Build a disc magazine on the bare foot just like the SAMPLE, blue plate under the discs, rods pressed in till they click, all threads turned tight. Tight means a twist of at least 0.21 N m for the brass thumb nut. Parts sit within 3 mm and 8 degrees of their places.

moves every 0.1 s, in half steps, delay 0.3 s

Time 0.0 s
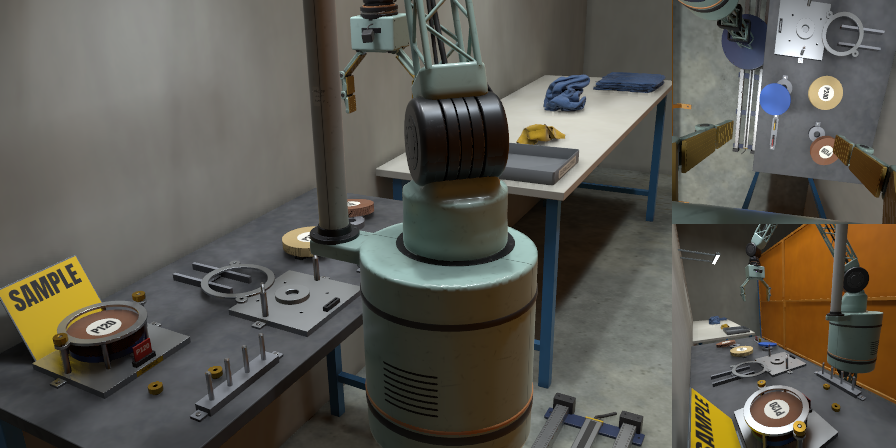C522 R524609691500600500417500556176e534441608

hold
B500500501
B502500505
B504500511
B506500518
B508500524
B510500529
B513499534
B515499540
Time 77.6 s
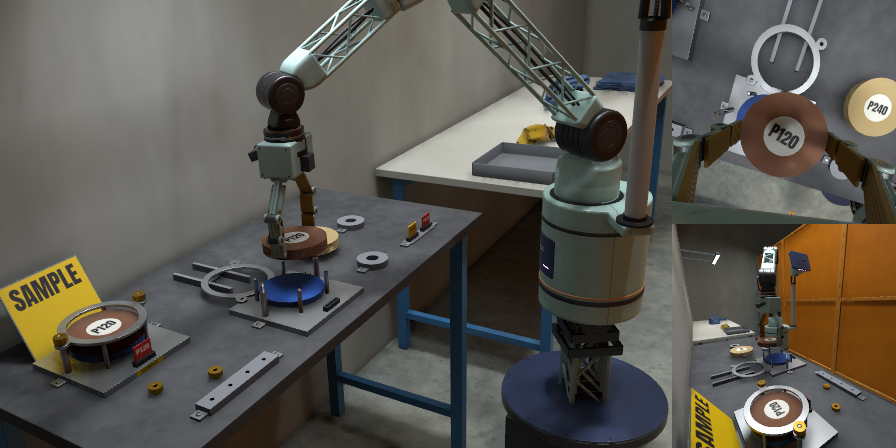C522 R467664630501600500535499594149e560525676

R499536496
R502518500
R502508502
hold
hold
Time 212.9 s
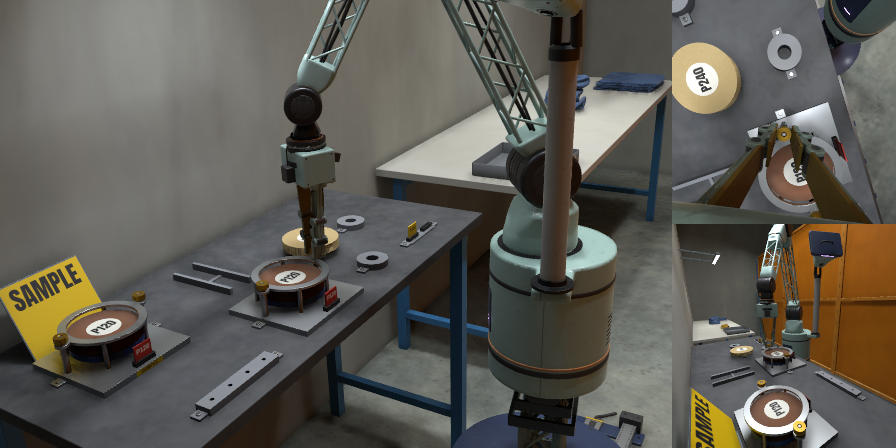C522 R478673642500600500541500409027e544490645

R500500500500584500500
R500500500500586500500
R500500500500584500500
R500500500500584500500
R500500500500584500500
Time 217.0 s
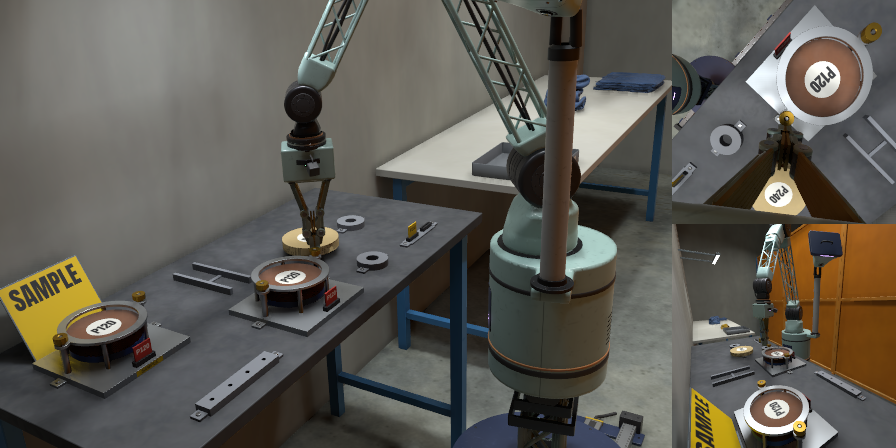C522 R478673649500600502400500495000e544490647

R508500483
R512500482
R514500483
R518500484
R520500482
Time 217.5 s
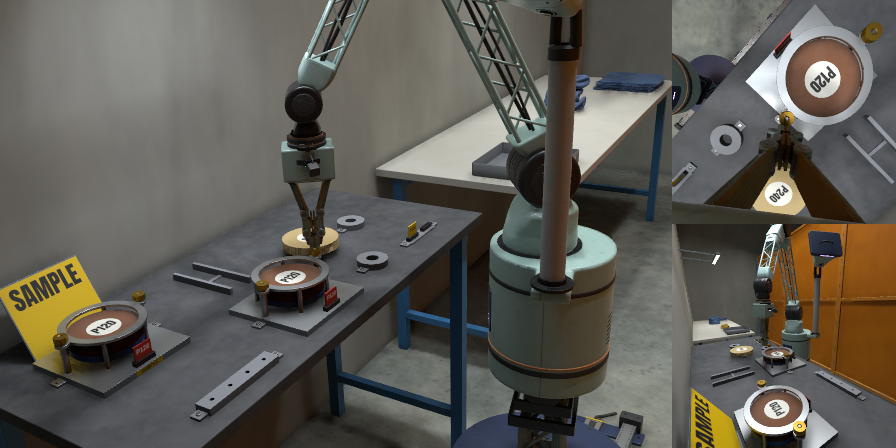C522 R478673649500600502400500495000e544490647

R524500483
R526500483
hold
hold
hold
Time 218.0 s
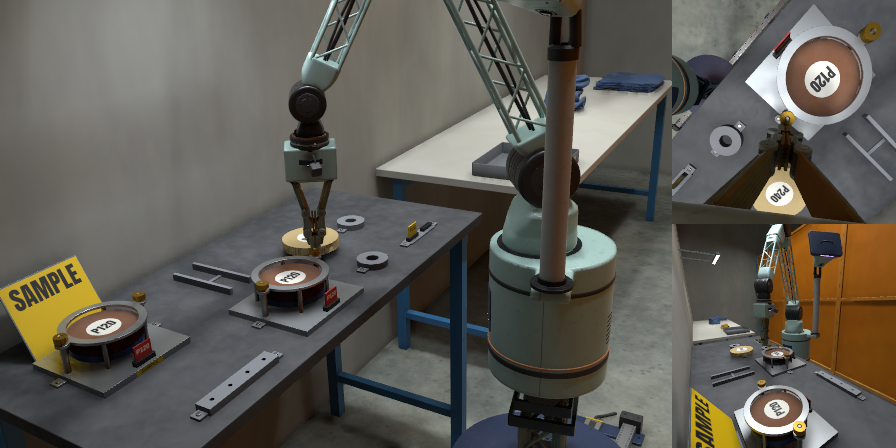C522 R478673649498600502400498496000e545489647

hold
R509500488
R503500495
R502500500
R501500506
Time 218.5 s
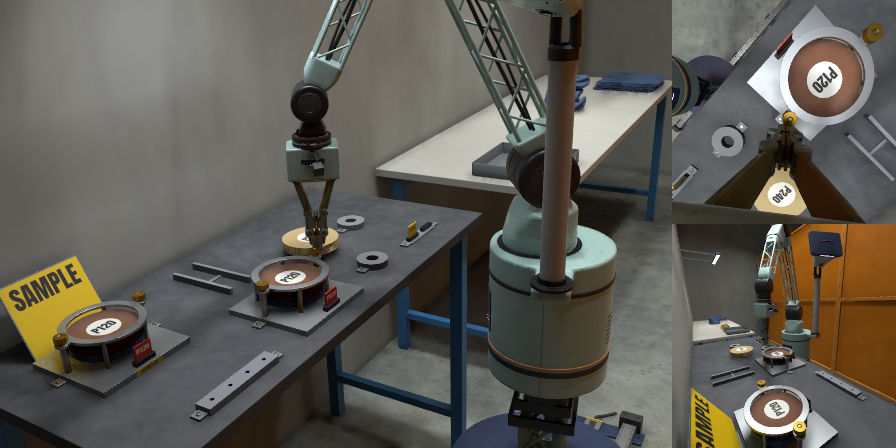C522 R480673649498600502400498496000e546489647

hold
hold
R500502500
hold
hold
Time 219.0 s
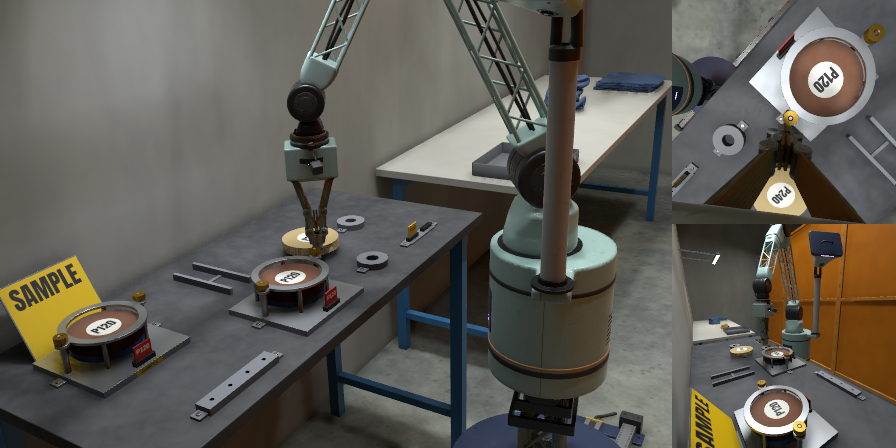C522 R480672650500600500400500494000e545489649

hold
R500478500500500500540
R500452500500500500540
R500418500500500500540
R498400502500500500540
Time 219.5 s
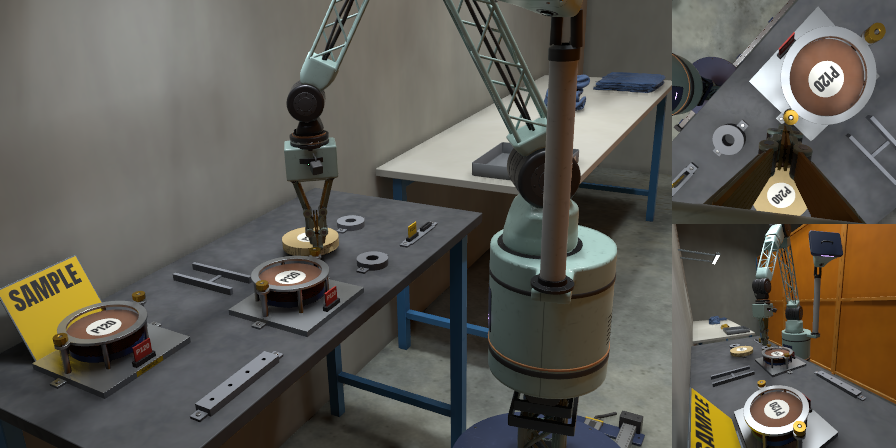C522 R480673650500600500400500494000e544489649

R500398500500500498540
R500410500500500498534
R498434500
R500456500
R500480500
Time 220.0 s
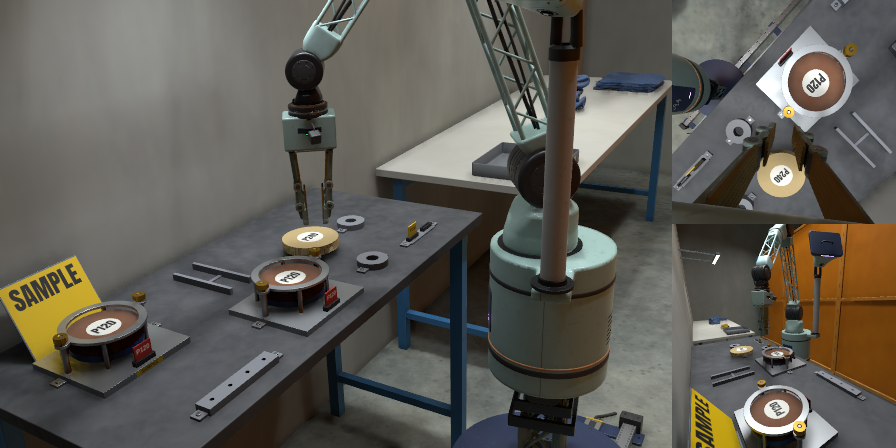C522 R480653650499600500400499494041e561483649

R500494500
hold
hold
hold
hold
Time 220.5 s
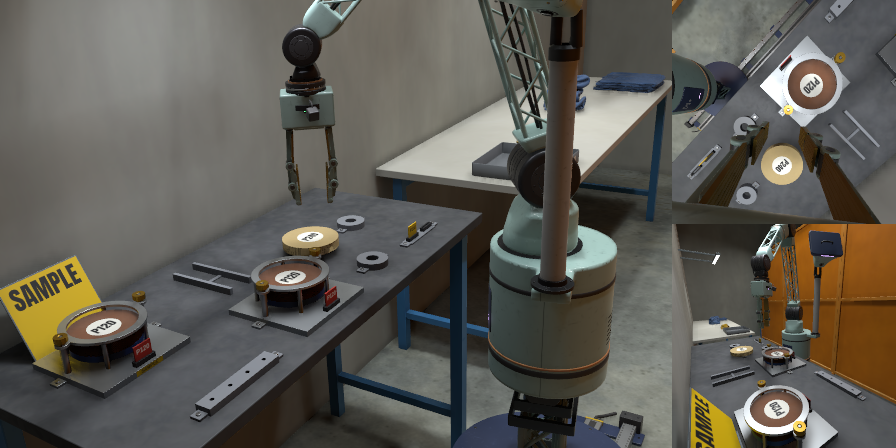C522 R480643650500600500400500494060e569481648

hold
hold
hold
hold
hold
